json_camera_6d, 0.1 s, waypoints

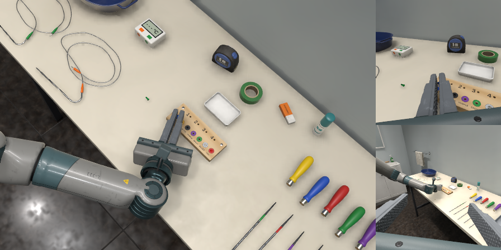R 115 542 351, -18 -76 62, 95 1 30, 128. L -25 -24 980, 23 -69 69, 97 23 -9, 5. Camera 934, 7 -41 -91
{"right": {"position": [0.115, 0.542, 0.351], "rotation": [0.234, -0.650, -0.723, 0.955, 0.013, 0.298], "gripper": 0.128}, "left": {"position": [-0.025, -0.024, 0.980], "rotation": [0.098, -0.690, -0.717, 0.969, 0.231, -0.090], "gripper": 0.005}}

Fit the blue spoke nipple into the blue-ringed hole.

{"right": {"position": [0.115, 0.542, 0.351], "rotation": [0.233, -0.649, -0.724, 0.955, 0.012, 0.297], "gripper": 0.128}, "left": {"position": [-0.031, -0.027, 0.991], "rotation": [0.160, -0.571, -0.805, 0.954, 0.299, -0.023], "gripper": 0.006}}
